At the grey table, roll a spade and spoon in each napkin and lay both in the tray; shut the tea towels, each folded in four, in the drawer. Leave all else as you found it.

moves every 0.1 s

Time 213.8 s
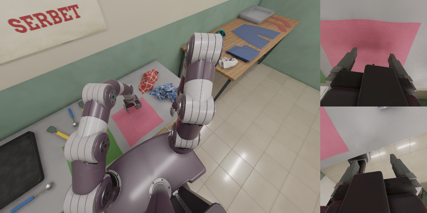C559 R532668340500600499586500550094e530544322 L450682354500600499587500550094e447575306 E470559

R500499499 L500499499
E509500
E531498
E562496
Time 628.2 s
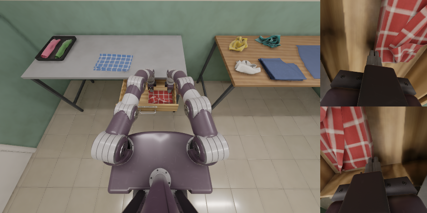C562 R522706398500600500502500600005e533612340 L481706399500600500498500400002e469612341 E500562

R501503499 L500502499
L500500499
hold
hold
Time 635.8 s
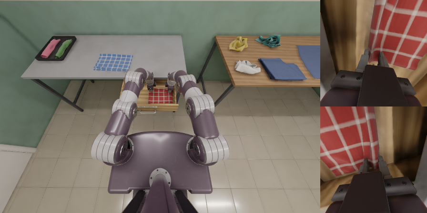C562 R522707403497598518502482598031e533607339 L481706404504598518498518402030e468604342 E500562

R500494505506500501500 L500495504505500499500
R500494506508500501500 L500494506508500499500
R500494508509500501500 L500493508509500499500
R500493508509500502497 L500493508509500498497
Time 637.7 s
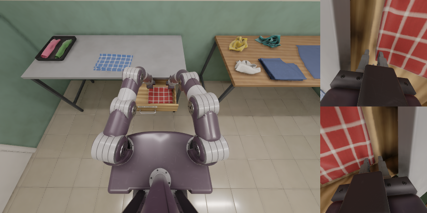C562 R522701409493591541504459591028e535600336 L481701411508591541500541409027e467597341 E500562

R500488492498501500503 L500488491498501500503
R500477485496502500508 L500477483496502501508
R499472480495502500500 L500471479495502502500
R499472477494503500503 L500472478494503502504
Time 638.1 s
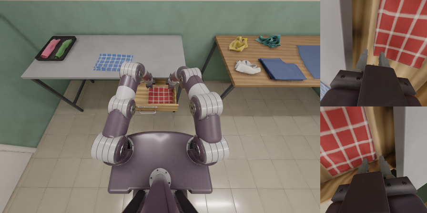C562 R522694404494593537506463593036e534591334 L481693405507593537497537407035e468587339 E500562

R499476478493506501500 L500477481494507503500
R498480480492509502504 L501482485494511504503
R496483481491511502500 L501485487493513505500
R495484481492511502504 L501486488493513505504
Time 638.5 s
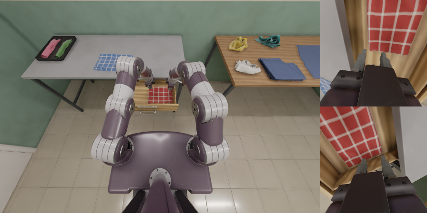C562 R521685396495596528518474595043e533581331 L481685399507596527482528406042e468578336 E500562

R495486481492511502500 L501488489494512504500
R494488481492511502504 L501490490494512504504
R492491481492511502500 L500493491493513505500
R491495479493511501500 L500496492494513504500
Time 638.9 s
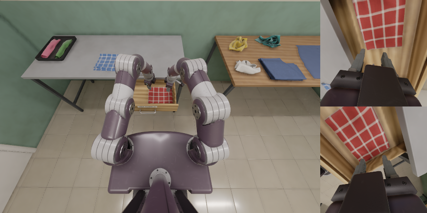C562 R518680388496598517535485593051e532575329 L481681395504598517462517409050e468576336 E500562

R490497478494513501500 L500498492496514503500
R487498475495516501500 L499499493497516503500
R482499473497518501500 L497499493497517502500
R479500471497518501503 L496499494497516502503
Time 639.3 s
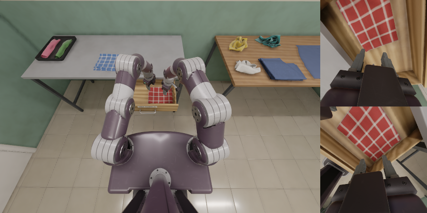C562 R512679377498599511556491582051e528572325 L481681392503599511441511420050e468576335 E500562

R476499470496517501500 L495499494498516502500
R474499470496517501500 L494499495498516502500
R473499470496518501500 L494499495497516502500
R473499470496518501500 L494499495497516502500
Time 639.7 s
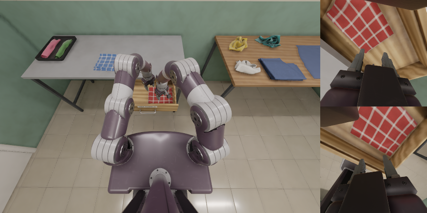C562 R501679365500600507576496565054e521569320 L479681390502600506423506437053e467576336 E500562

R474499472497517501500 L494499496498516502500
R476500475497517501503 L495499497498517502503
R480500480496518501500 L496499497498516502500
R484500484496517501500 L496499497497515501500
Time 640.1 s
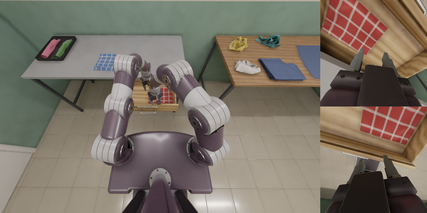C562 R491679354501600502591499542057e514568316 L476681389501600502409501458056e466577336 E500562

R492499491498510501500 L498499499498509501500
R498499496
L501499499
hold
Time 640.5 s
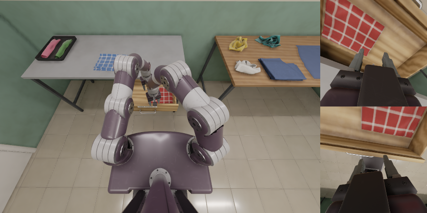C562 R489679352500600500594500534057e513568315 L476681389500600500406500466056e466577337 E500562

hold
hold
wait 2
R500495500e500497501 L500494499e500496500
R500487500e500490501 L500487499e500489500
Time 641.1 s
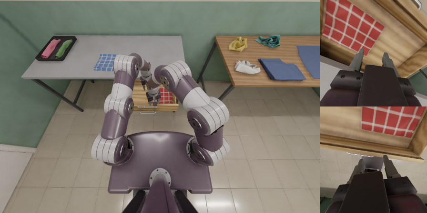C562 R489679352500600500594500534057e513569315 L476680389500600500406500466056e466578336 E500562

R500479499e501482500 L501480499e500482500
R501475498e501478500 L501475499e500478500
R500472499e501475500 L500472499e499476499
R500476500e500479501 L500477498e499479500
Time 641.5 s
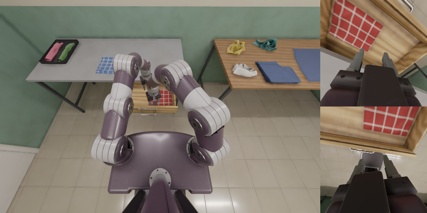C562 R489678352500600500594500534057e514568314 L476679389500600500406500466056e466577336 E500562

R500479499e500481501 L500478499e500480500
R501479499e500481501 L501478500e500481501
R501479499e500481501 L501479499e500481501
R500483499e499483503 L500483499e500483502
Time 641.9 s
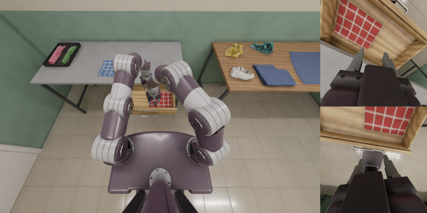C562 R489678352500600500594500534057e514569314 L476679389500600500406500466056e466578336 E500562

R500490499e498490503 L500490499e500490502
hold
hold
hold
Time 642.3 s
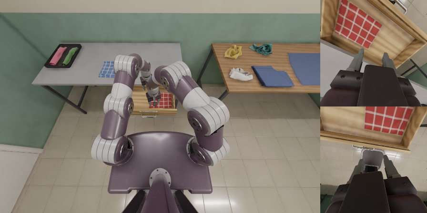C562 R489680352500600500594500534057e513569314 L476681389500600500406500466056e466578337 E500562

hold
hold
B501502499
B502506498
B505512496
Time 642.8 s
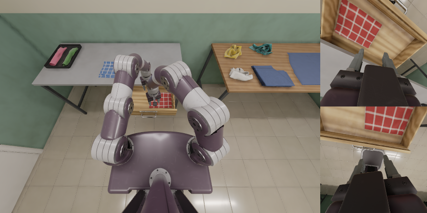C562 R488680352500600500594500534057e513569315 L475681389500600500406500466056e465577337 E500562

B507518494
B510524492
B512529490
B514534488
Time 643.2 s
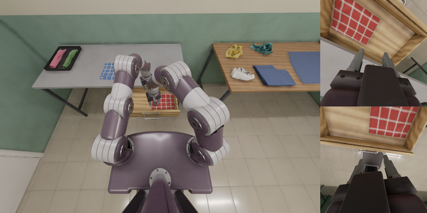C562 R489680352500600500594500534057e513569315 L475681389500600500406500466056e466578337 E500562

B516539486
B518544484
B520549482
B522552481
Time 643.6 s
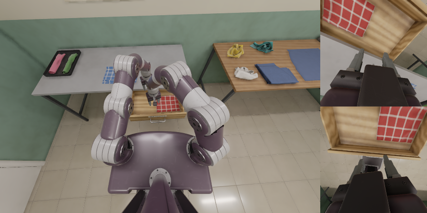C562 R489680352500600500594500534057e513569315 L475681389500600500406500466056e466578337 E500562

B524556480
B524558480
B525561479
B527564477
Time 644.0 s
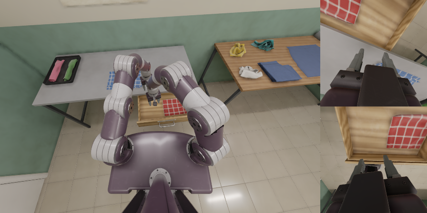C562 R489680352500600500594500534057e513569315 L476681389500600500406500466056e466578337 E500562

B528565476
B528566476
B527566477
B528567477
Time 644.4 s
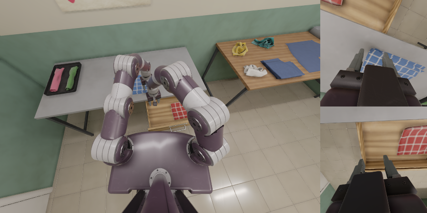C562 R489680352500600500594500534057e513569315 L476681389500600500406500466056e466578337 E500562

B528565477
B528565477
B526563477
B525560478
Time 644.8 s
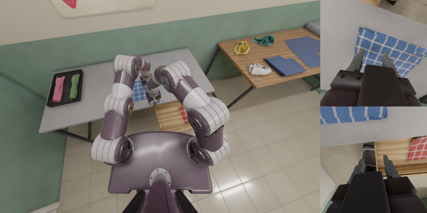C562 R489680352500600500594500534057e514569314 L476681389500600500406500466056e467578336 E500562

B524558480
B523555481
B521551482
B520549482
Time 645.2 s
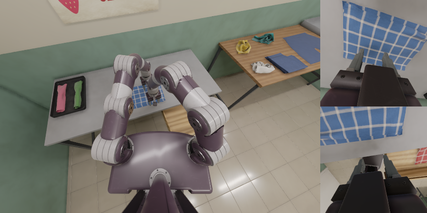C562 R489680352500600500594500534057e514568314 L476681389500600500406500466056e466577337 E500562

B518544484
B516538486
B514534488
B512529490
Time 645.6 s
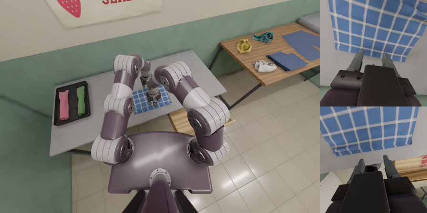C562 R489680352500600500594500534057e514568314 L476681388500600500406500466056e467577336 E500562

B510524492
B507517494
B505511496
B502506498
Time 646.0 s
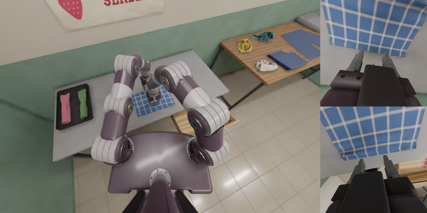C562 R489680352500600500594500534057e514568314 L476681388500600500406500466056e467577336 E500562

R502499499
hold
hold
hold
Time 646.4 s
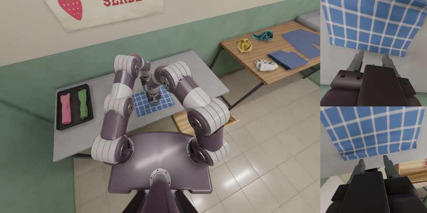C562 R489680352500600500594500534057e513568315 L476681389500600500406500466056e466577337 E500562

R500501500 L500501500
R502508501 L501507503
R505516502 L502515507
R506523503 L503522510
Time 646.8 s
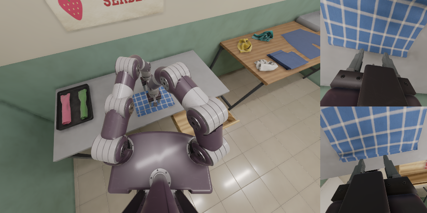C562 R490683353500600500594500534057e513571316 L476684391500600500406500466056e466582338 E500562

R506527504 L504525511
R505526503 L503524509
R504521502 L502520506
R503516500 L501516503
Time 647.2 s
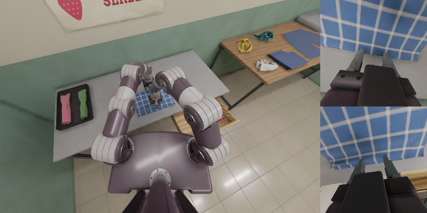C562 R492695354500600500594500534057e512580320 L477695394500600499406500466056e467594341 E500562

R501511499 L501512500
R500509499 L501510499
R500509499 L501509499
R500508499 L500508499
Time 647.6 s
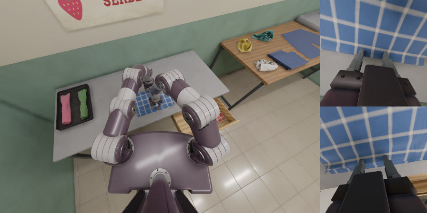C562 R492700354500600500594500534057e512584322 L477700395500600500406500466056e467599342 E500562

R501506499 L500506499
R501504499 L500504499
R500502500
L500502499
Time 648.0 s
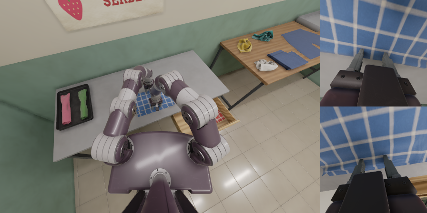C562 R492702355500600500594500534057e511586322 L477702395500600500406500466056e467601342 E500562

L500502499500501500500
hold
hold
R500501499500500500492 L500502499500500500492
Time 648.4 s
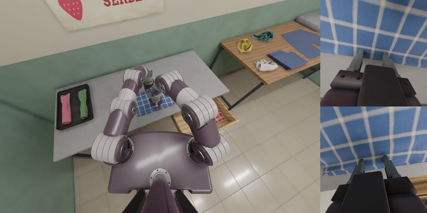C562 R492702355500600500594500534057e511586323 L477702395500600500406500466056e467601342 E500562

R500501499500500500490 L500503499500500500490
R501502499500500500494 L500503498500500500494
hold
hold
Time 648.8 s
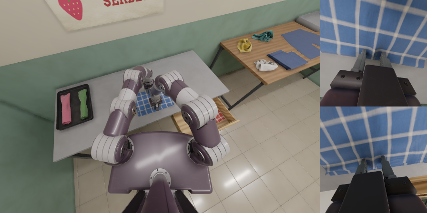C562 R492702355500600500594500534043e511586323 L477702396500600500406500466043e467601342 E500562

R501501499500500500493 L500503498500500500493
hold
R500502499500500500494 L501503498500500500493
hold
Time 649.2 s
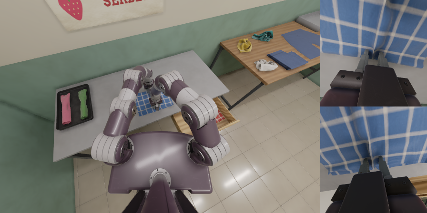C562 R492702355500600500594500534031e511586323 L477702396500600500406500466030e467601342 E500562

R501502499
R501502499500500500493 L500503499500500500494
hold
hold
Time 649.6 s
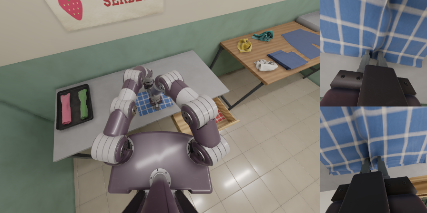C562 R492702355500600500594500534024e511586323 L477702396500600500406500466024e467601343 E500562

hold
R501502499500500500494 L500503498500500500493
hold
hold
hold
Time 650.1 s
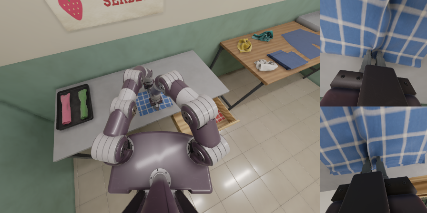C562 R492702355500600500594500534018e511586323 L477702396500600500406500467018e467601342 E500562

R500502499500500500492 L500503498500500500493
hold
hold
R501502498
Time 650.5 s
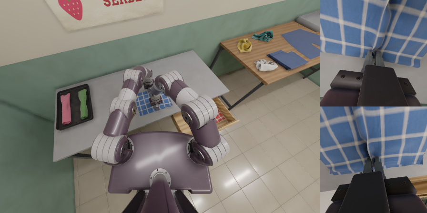C562 R492702355500600500594500534011e511586323 L477702396500600501406500467012e467601342 E500562

R501502498500500500496 L500503498499499500496
hold
R501502499500500500503 L500503499500500500500
hold
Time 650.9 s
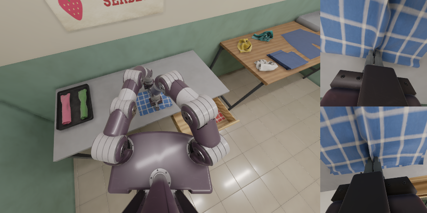C562 R492702355500600500594500534007e511586323 L477702396500600500406500466007e467601343 E500562

R501501499500500500495 L500503498500500500495
hold
hold
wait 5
R501500499 L500501498
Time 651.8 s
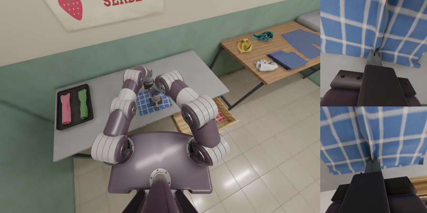C562 R492702355500600500594500534004e511586323 L477702395500600500406500466002e467601342 E500562

R501498499 L500499498
R501495498 L501495498
R500491498 L501491498
R500489499 L500487498
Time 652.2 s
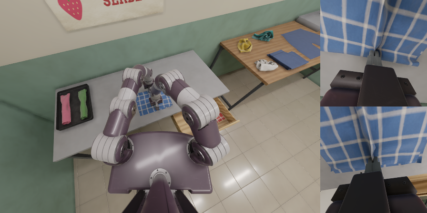C562 R492699354500600500594500534004e512584321 L477700395500600500406500466002e467599342 E500562

R500487499 L500486498
R500483499 L501482499501500500500
R501479499 L501478498502500500500
R501473499 L500473498502500499500
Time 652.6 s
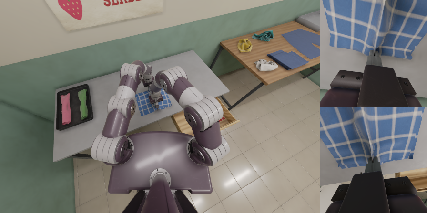C562 R492692354500600501594500534004e513578319 L478692394500600502406501466002e467591340 E500562

R500470499 L500471497502500499500
R500473499499500500500 L501473498502500500500
R501480499 L501479498502500500500
R500487500 L500487499
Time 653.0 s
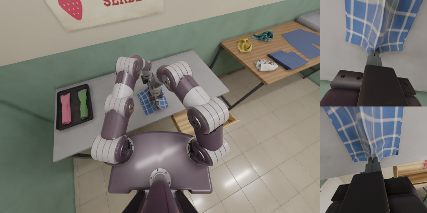C562 R492682355500600500594500534004e515570317 L478682394501600505406503467002e467581338 E500562

R500496499
hold
hold
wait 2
L501499499
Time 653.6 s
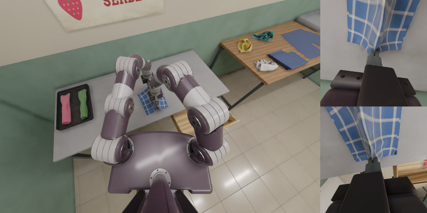C562 R492681354500600500594500534004e515570316 L478681394501600505406503466002e467580338 E500562

L501499499
hold
hold
R501492498502499501500 L501492498500499500500
R501484498 L501484497501498500500
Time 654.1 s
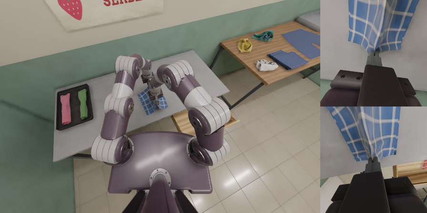C562 R492679354499600501594500535004e515568315 L478679394501600505406503465002e467579337 E500562

R502478496502498501500 L501477495501498500500
R504475495503498501500 L500474493500498500500
R504474495503498501500 L500473493500498500500
R504475495502497501500 L500474493501497500500
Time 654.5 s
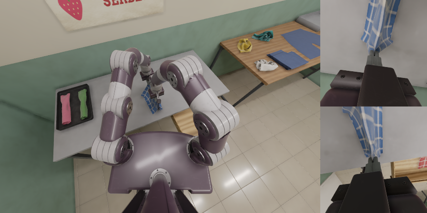C562 R493668353497600505593501538004e519560310 L478668392501600507407504463002e466570333 E500562

R506477495501493500500 L499477490500493499500
R510478493501489499500 L498478487499489499500
R513479492500487499500 L497479484499487499500
R514481492500486499500 L496480481500486499500
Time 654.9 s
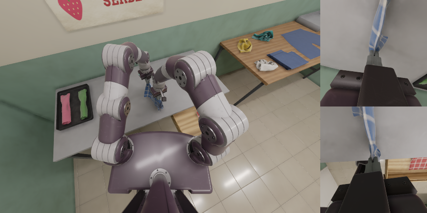C562 R498659350496600506585500553004e523552305 L477659386502600507415505447002e465561328 E500562

R515485491501486499500 L496485479500486499500
R515490491501487499500 L497489478499487499500
R514495491499487498500 L498494478498487500500
R513498491498486498500 L498498477498486500500
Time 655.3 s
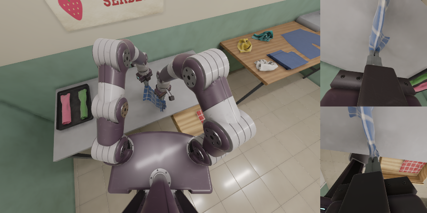C562 R504655347497600505572499569004e527548301 L475655377501600506428505431002e464553322 E500562

R513499491498485498500 L498500476497486500500
R513500490498486498500 L499499475497486500500
R513499490498486498500 L500499473497486500500
R513499490499486498500 L501500472497486500500
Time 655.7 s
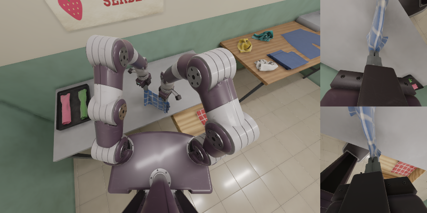C562 R510655343498600502556499583004e530547299 L475655366500600503445502417002e464548317 E500562

R512499490499486498500 L502499472498486500500
R511500489498486498500 L502499471498486500500
R511500488499486499500 L503500469498486500500
R512501488500486500500 L504501468499486500500
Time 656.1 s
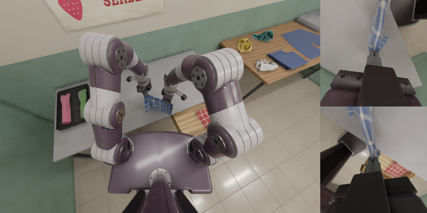C562 R515655338500600500536500593004e532545297 L476655353500600501464500407002e465544311 E500562

R512502487500486500500 L506502465499486500500
R511502486500486499500 L506502463499486499500
R511502487500486499500 L506503464499486499500
R509503488500486500500 L506503467500486500500
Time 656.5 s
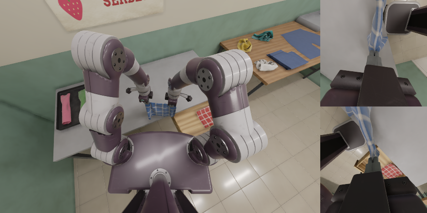C562 R519657333500600500516500599004e535544294 L478657338500600500485500401002e466540305 E500562

R507503490500486500500 L506502472500487500500
R506502492500487500500 L504502479499487499500
R503501495500492500500 L502501488499492500500
hold
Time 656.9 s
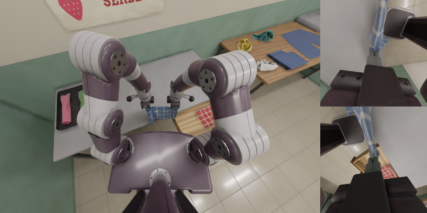C562 R521658331500600500500500600004e536544293 L480658330500600500500500400002e468538301 E500562

R500499499
hold
hold
hold
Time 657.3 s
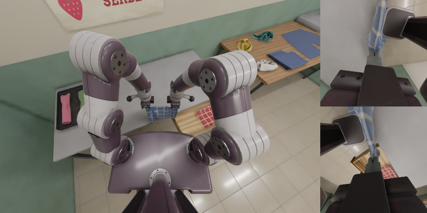C562 R521658330500600500500500600004e536543293 L480658331500600500500500400002e468538301 E500562

hold
hold
hold
hold
